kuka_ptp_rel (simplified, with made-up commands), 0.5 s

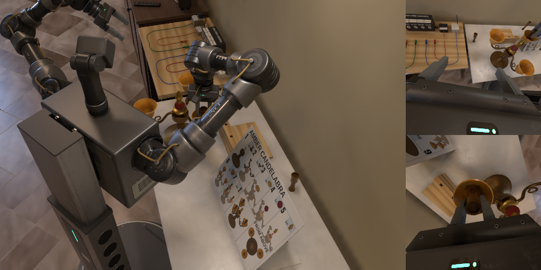R joints 126 19 -102 123 -70 29 161, 411 -115 236, 0 1 -100, -56 83 1, 31. L joints 135 77 -97 112 -69 32 -88, 478 375 377, 46 -59 -67, -79 -61 -1, 110. Torso joints 646. Base. Camera -403 -797 1215, 53 45 -72, 64 -77 -1

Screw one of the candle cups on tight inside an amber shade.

R: PTP_REL {A1 0.84, A2 -0.36, A3 -1.51, A4 -0.24, A5 1.42, A6 0.33, A7 -46.74}
R: GRIP(45.7)
L: PTP_REL {A1 -0.05, A2 0.02, A3 -0.02, A4 0.04, A5 0.06, A6 -0.05, A7 0.01}
